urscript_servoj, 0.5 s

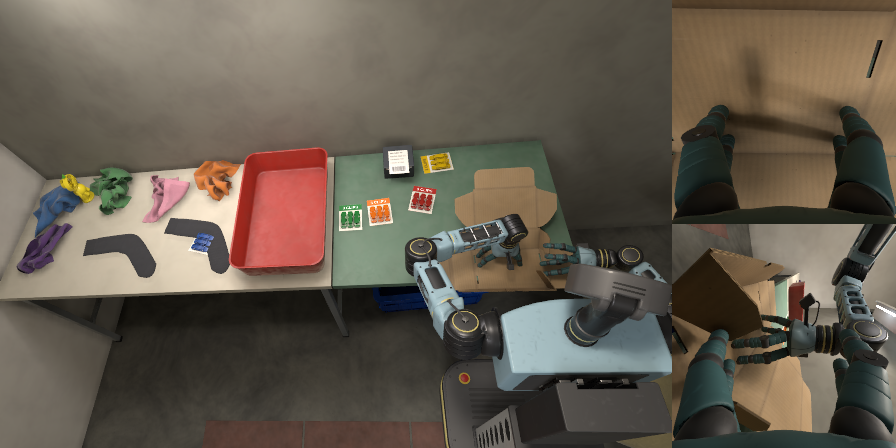R joints -9 43 -11 115 115 -60 -81, 385 -90 104, 10 98 -18, 2 17 98, 112, tips 19 -67 132, 19 66 131, -19 66 131, -19 -66 131. L joints 72 23 -90 97 71 -85 -15, 436 30 15, 0 0 -100, 2 100 0, 112, tips 18 66 132, 19 -66 131, -19 -66 131, -19 66 131. Torso joints 668. Base. Camera -194 391 1390, 50 14 -85, 2 -99 -15
servoj([-0.1543, 0.7461, -0.1987, 2.0138, 2.0133, -1.0495, -1.4113]) # right
rq_move(0) # right
set_thumb([0.019, -0.067, 0.132]) # right
set_index([0.019, 0.066, 0.131]) # right
set_middle([-0.019, 0.066, 0.131]) # right
set_ring([-0.019, -0.066, 0.131]) # right
servoj([1.2492, 0.3961, -1.5760, 1.6977, 1.2471, -1.4775, -0.2693]) # left
rq_move(0) # left
set_thumb([0.018, 0.066, 0.132]) # left
set_index([0.019, -0.066, 0.131]) # left
set_middle([-0.019, -0.066, 0.131]) # left
set_ring([-0.019, 0.066, 0.131]) # left
set_torso([0.668])
set_base([0.000, 0.000, 0.0000])

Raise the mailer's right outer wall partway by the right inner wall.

servoj([-0.4175, 0.8807, 0.1767, 1.9142, 2.2735, -1.3415, -1.6017]) # right
set_thumb([0.019, -0.067, 0.131]) # right
servoj([1.2382, 0.3952, -1.5845, 1.6856, 1.2394, -1.4629, -0.2787]) # left
rq_move(24) # left
set_thumb([0.018, 0.062, 0.132]) # left
set_index([0.019, -0.060, 0.134]) # left
set_middle([-0.019, -0.060, 0.133]) # left
set_ring([-0.019, 0.057, 0.135]) # left
set_torso([0.665])
set_base([0.000, 0.000, 0.0002])
